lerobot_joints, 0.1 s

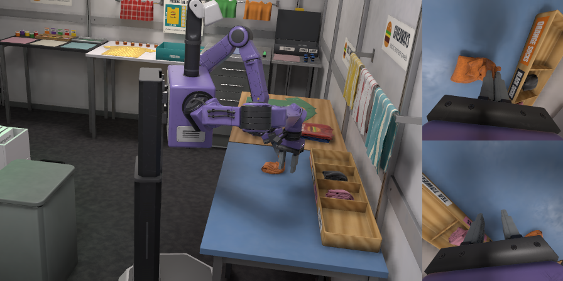R joints 125 61 52 124 -54 -90 33, 414 -234 947, 0 0 -100, -77 64 0, 38. L joints 141 -9 27 120 -103 -20 32, 466 55 881, 44 -8 -90, 88 -19 44, 6. Torso joints 744. Base. Camera -108 -1856 1709, 13 92 -37, 99 -11 6
{"right_j1.pos": 124.8, "right_j2.pos": 60.7, "right_j3.pos": 51.6, "right_j4.pos": 124.4, "right_j5.pos": -53.6, "right_j6.pos": -90.1, "right_j7.pos": 33.4, "right_grip.pos": 41, "left_j1.pos": 141.1, "left_j2.pos": -8.8, "left_j3.pos": 27.3, "left_j4.pos": 120.4, "left_j5.pos": -102.6, "left_j6.pos": -20.2, "left_j7.pos": 32.1, "left_grip.pos": 6, "t1.pos": 743.7, "forward.pos": 0.0, "left.pos": 0.0, "turn_left.pos": 0.0}

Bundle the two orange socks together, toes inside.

{"right_j1.pos": 125.0, "right_j2.pos": 60.7, "right_j3.pos": 51.7, "right_j4.pos": 124.4, "right_j5.pos": -53.4, "right_j6.pos": -90.2, "right_j7.pos": 33.4, "right_grip.pos": 41, "left_j1.pos": 137.0, "left_j2.pos": 0.4, "left_j3.pos": 30.6, "left_j4.pos": 127.7, "left_j5.pos": -124.4, "left_j6.pos": -35.1, "left_j7.pos": 50.8, "left_grip.pos": 6, "t1.pos": 742.8, "forward.pos": 0.0, "left.pos": 0.0, "turn_left.pos": 0.0}
